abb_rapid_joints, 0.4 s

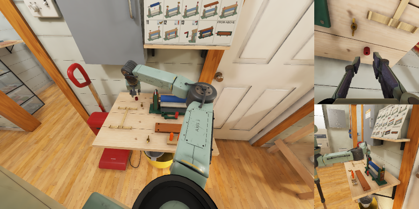R joints 8 99 -87 91 -100 78 -127, 744 394 76, 34 21 -91, -53 85 0, 35. Torso joints 605. Base. Head 21 43. Camera 233 30 539, 68 26 -69, 36 -93 0
MoveAbsJ [7.6,98.6,-87.2,90.6,-100.3,77.9,-126.8], vmax, fine, tool0;
g_MoveTo 34.7;
Set_torso [604.6];
Set_base [0.0,0.0,0.0];
Set_head [21.1,43.4];

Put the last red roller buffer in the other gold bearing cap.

MoveAbsJ [6.9,96.4,-89.6,89.8,-102.6,75.6,-126.6], vmax, fine, tool0;
Set_base [0.0,-0.1,0.0];
Set_head [21.0,43.3];
